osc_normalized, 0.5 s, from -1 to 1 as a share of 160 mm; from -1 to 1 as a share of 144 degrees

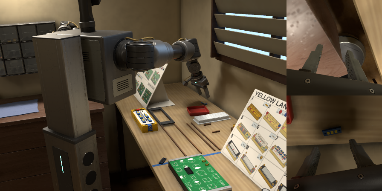R 747 -187 831, 36 -15 -92, 38 93 0, 61. L 369 303 880, 0 0 -100, 21 -98 0, 47. Base. Camera -785 -954 1415, 74 60 -32, 61 -79 -6

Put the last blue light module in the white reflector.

[-0.004, -0.003, -0.145, 0.000, 0.000, -0.004, -0.11, 0.000, 0.000, 0.000, 0.000, 0.000, 0.000, 0.15, 0.000, 0.000, 0.000]
